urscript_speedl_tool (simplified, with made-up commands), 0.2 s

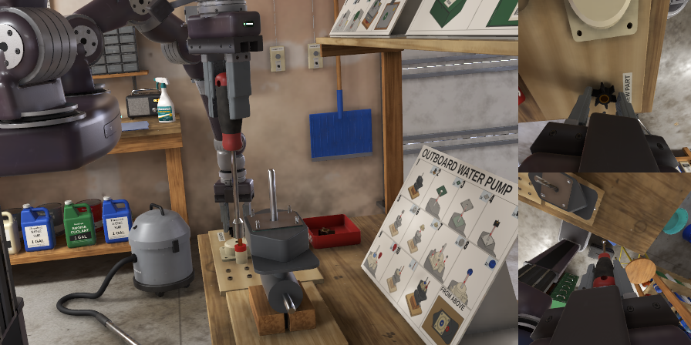R -47 101 807, -1 100 0, 68 1 -73, 32. L -92 498 1508, 0 100 0, -99 0 16, 46. Base. Camera 533, -2 23 97, 100 7 0

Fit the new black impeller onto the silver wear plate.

right: speedl(in_tool([0.000, 0.000, 0.000, 0.00, 0.00, 0.00]), a=5)
right: rq_move(193)
left: speedl(in_tool([0.003, -0.005, -0.130, 0.00, 0.00, 0.00]), a=5)
left: rq_move(131)
set_base([0.000, 0.000, 0.00])
